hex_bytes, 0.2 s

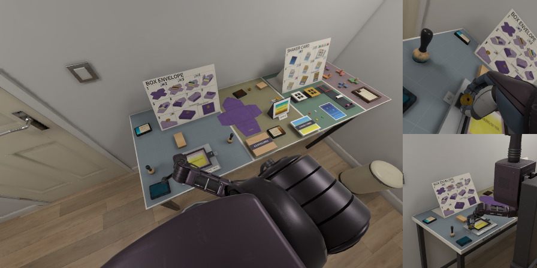R -114 667 236, -1 100 0, -32 0 95, 20, tips 11 22 104, 20 55 106, 4 55 105, -8 36 47, -18 35 43. Base. Head -29 57. Camera 709, 0 84 54, 100 0 0

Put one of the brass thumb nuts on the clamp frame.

7FA80B7FD8117F37FFAAC8037C48038008338037FF835806800800800800800800800800800800800
